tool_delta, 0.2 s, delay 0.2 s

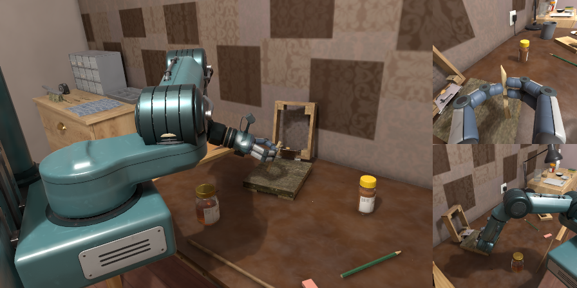R 142 386 803, 93 32 -17, -19 3 -98, 3, tips 0 -9 108, 10 8 109, -10 8 108. Camera 515, -3 40 92, 100 8 0

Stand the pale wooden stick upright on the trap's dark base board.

R487468504510536495497t500504498i500496498m500496498
